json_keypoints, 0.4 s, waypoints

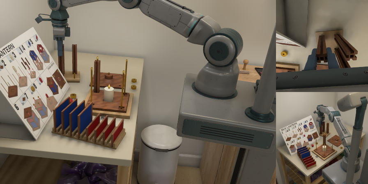R 742 -184 142, 0 0 -100, 35 -94 0, 21. Base. Camera 171 1045 619, 14 -89 -44, -98 -20 8
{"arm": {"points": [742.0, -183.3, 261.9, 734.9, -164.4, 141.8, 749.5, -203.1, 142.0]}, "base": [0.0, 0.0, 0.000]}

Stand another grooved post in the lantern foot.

{"arm": {"points": [740.5, -182.1, 289.5, 737.2, -173.3, 169.4, 744.3, -192.0, 169.5]}}
